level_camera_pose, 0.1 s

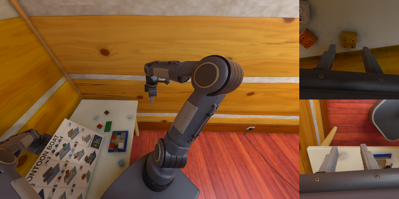R 14 491 463, 0 100 0, 7 0 -100, 43. L -692 734 227, -23 97 7, -30 0 -95, 51. Base. Camera 1525, 0 73 68, 100 0 0
R504623366500600500507500400043 L327684307477597507470500405051 B500500500

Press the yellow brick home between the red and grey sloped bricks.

L327684307477597507469500405051
